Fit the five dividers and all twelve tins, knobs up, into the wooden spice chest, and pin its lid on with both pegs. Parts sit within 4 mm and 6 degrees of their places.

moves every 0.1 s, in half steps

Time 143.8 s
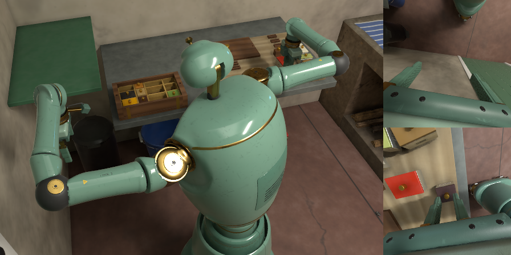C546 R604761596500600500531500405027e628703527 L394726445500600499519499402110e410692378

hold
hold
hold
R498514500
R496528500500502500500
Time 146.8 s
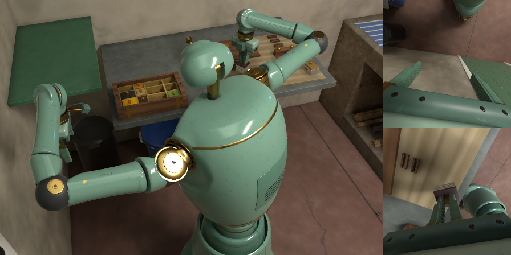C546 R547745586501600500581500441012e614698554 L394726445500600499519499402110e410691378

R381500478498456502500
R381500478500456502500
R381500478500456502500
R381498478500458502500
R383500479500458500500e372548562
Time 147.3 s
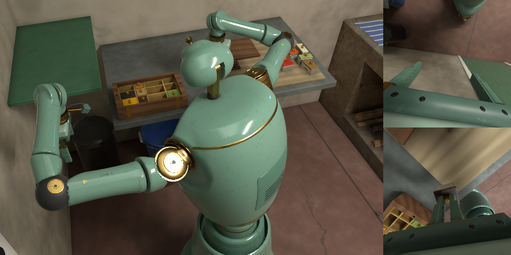C546 R517745581500600499597500476012e589713577 L394726446500600499519499402110e410691378

R383500479500456500500e377520546
R383498479502456502500e382500533
R383498479500458502500e386490523
R383500479500458502500e387484515
R385502481500458502500e391488505
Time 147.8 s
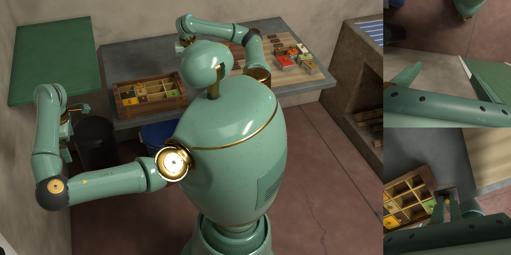C546 R486746575501600500599499515012e557713585 L394726445500600499519499402110e410692378

R393506481502466502500
R407512482502478502500
R437518488500490502500
R464522494
R488514499
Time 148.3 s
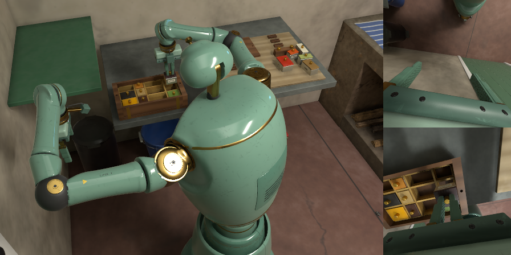C546 R468749572501600500596499529012e537715583 L394726445500600499519499402110e410691378

hold
hold
hold
R504518500
R504536498502502502500
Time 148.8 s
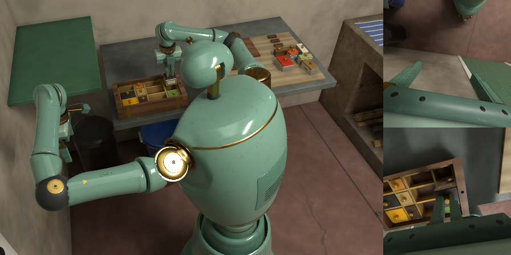C546 R468752572500600500596500529012e537717583 L394726445500600499519499402110e410691378

R504540498
R502532498500502500500
R500528498
R500526498
R502516500
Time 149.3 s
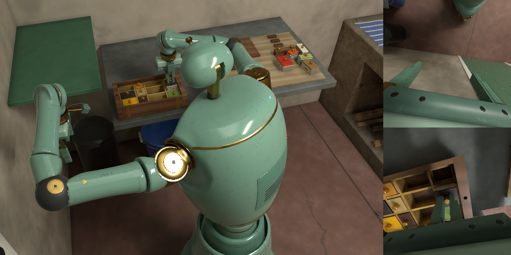C546 R469761572500600500596500528012e538723583 L394726445500600499519499402110e410691378

hold
hold
R500510500
R500520500
R502524498
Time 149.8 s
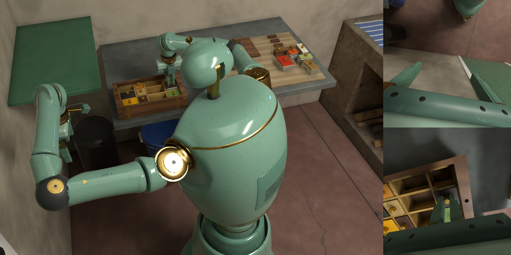C546 R469764572500600500596500528012e538725582 L394726445500600499519499402110e410691378

R502518498
R502510500
R500504500500500500514
R500502500500500500506
hold
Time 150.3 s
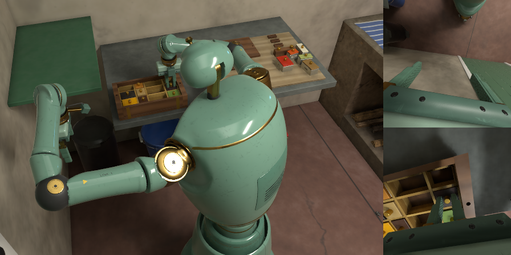C546 R469766572500600500596500528018e539727582 L394726445500600499519499402110e410691378

hold
R502496500
R502480500
R508464501
R529456510
R557460520
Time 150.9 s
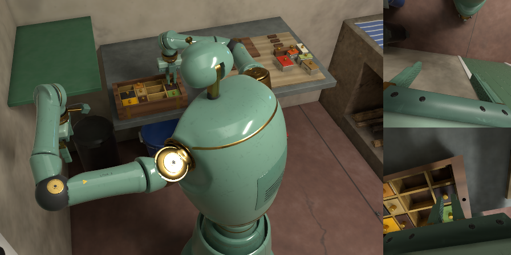C546 R471760573500600500596500528018e541723583 L394726445500600499519499402110e410691378

R584470529
R598482534500500500509
R606492539e606496497
R608496539
R608500537500498498500
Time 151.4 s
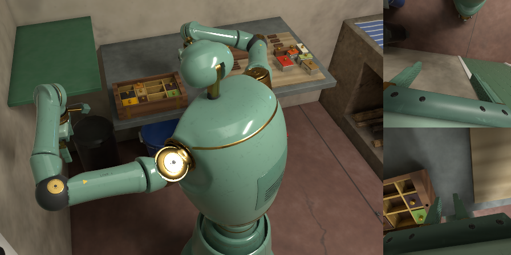C546 R495756582499600500596501528027e566720584 L394726445500600499519499402110e410691378

R608500537
R608500539
R608498539
R608498537
R608498537500498498500
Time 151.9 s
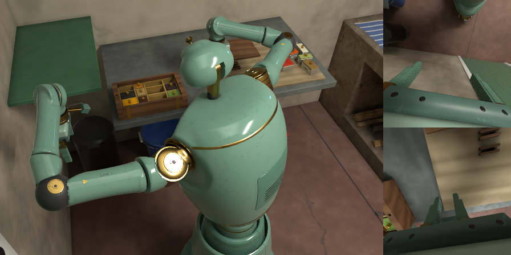C546 R523756592499600500596500529027e593711574 L394726445500600499519499402110e410691378

R608498539
R606498539
R606500537500498500500
R606500537e549474447
R606498537e541480451
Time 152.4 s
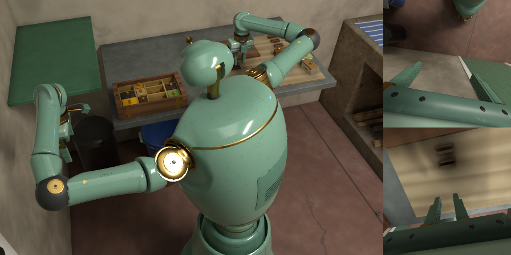C546 R550756602500600500595500530027e610699560 L394726445500600499519499402110e410691378

R606498537e533486458
R606498537
R606498539
R606500537500498498500
R606500537
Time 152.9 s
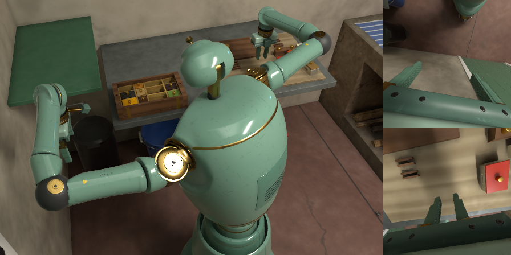C546 R577756612499600500595501531027e617697550 L394726445500600499519499402110e410691378

R606502537
R602504537
R594508534e502518502
R582512529
R555518520
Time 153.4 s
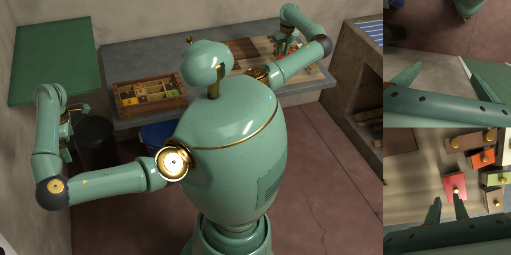C546 R603758621500600500595500531027e618699550 L394726445500600499519499402110e410691378

R527520512500498498500
R508514504
R502504502
hold
hold
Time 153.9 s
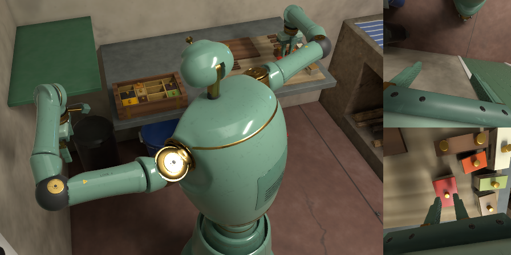C546 R607761622500600500595500532027e617701551 L394726445500600499519499402110e410691378

hold
hold
R498500500
hold
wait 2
R502514498502500502500
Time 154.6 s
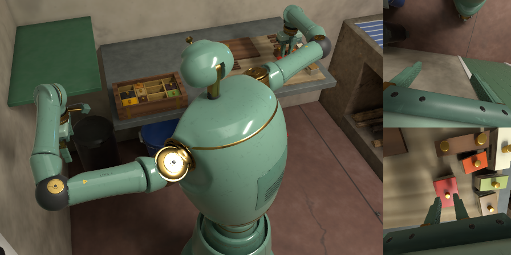C546 R606761622500600500595500532027e617701551 L394726445500600499519499402110e410691378

R502526498
R502530498
R502524498
R500514498
hold
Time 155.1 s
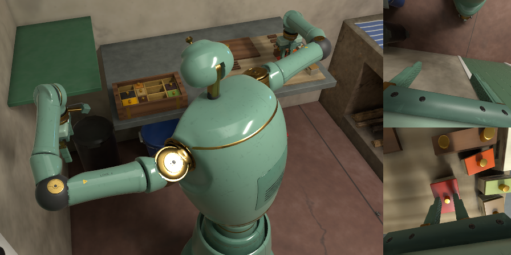C546 R606767622500600501595500532027e617702550 L394726445500600499519499402110e410691378

hold
R502498500500500500473
hold
hold
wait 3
R500480500
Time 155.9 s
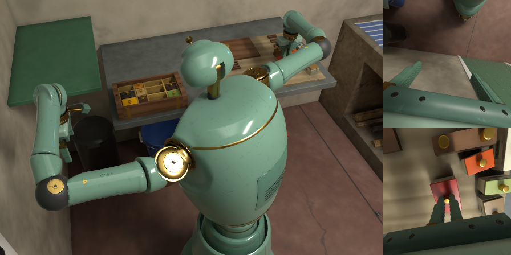C546 R607767622500600501595500532012e617702550 L394726445500600499519499402110e410691378

R498456500
R494428496
R485414489
R455422477500496500500
R426442467500490500500
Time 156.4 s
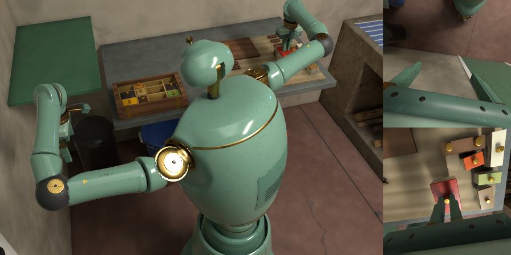C546 R602750620500600501595500533012e618697548 L394726445500600499519499402110e410691378

R406464458498480500500e503488490
R399480453498472502500e500498498
R395492451498468502500
R395498451500466502500
R393500451500464500500
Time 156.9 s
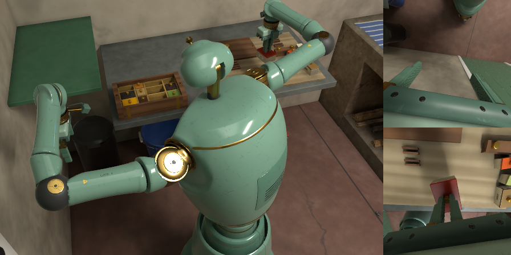C546 R577745608500600501584499554012e618695548 L394726445500600499519499402110e410691378

R393500451498464500500
R393500449498464502500
R393500449498466502500e473520542
R391498449500466502500
R393498453500466500500
